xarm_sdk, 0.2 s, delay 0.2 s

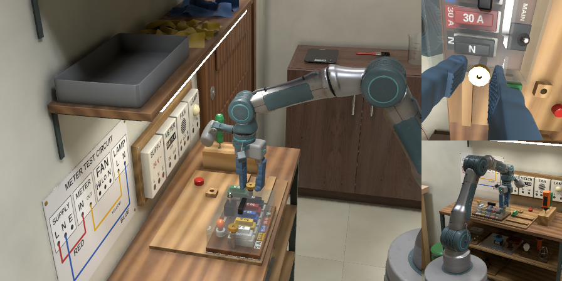R 555 -214 103, -1 1 -100, 86 -51 -1, 34. Base. Camera 740 1211 984, -5 -89 -45, -100 8 -4
arm.set_servo_cartesian([555.3, -213.9, 102.5, -179.5, -0.1, 59.1])
arm.set_gripper_position(322)
base.move(0.0, 0.0, 0.0)

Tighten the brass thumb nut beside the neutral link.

arm.set_servo_cartesian([555.9, -198.4, 102.8, -179.8, 0.1, 115.4])
